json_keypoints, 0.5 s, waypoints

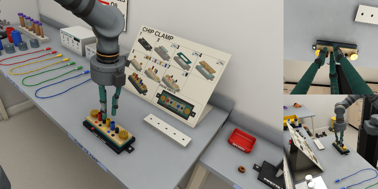R 293 -368 67, 0 1 -100, -25 -97 -1, 26. Base. Camera -195 -233 502, 72 -39 -57, -40 -91 10
{"arm": {"points": [293.2, -369.2, 187.1, 298.8, -346.0, 67.3, 287.2, -390.8, 67.0]}, "base": [0.0, 0.0, 0.000]}

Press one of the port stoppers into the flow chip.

{"arm": {"points": [293.8, -369.5, 171.7, 299.4, -346.0, 51.9, 287.9, -391.0, 51.6]}}
